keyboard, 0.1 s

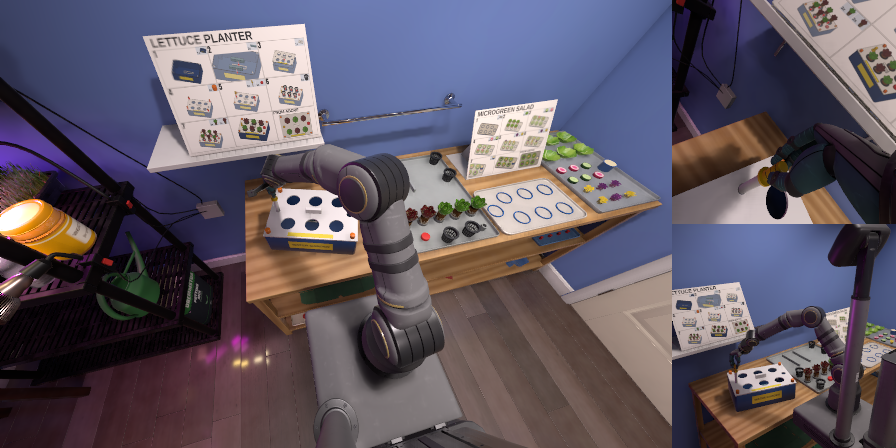R -217 566 530, -6 100 2, -43 -4 90, 7, tips 13 29 104, 21 48 105, 5 49 105. Base. Head -13 55. Camera 1517, 0 82 58, 100 0 0

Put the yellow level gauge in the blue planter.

> x7
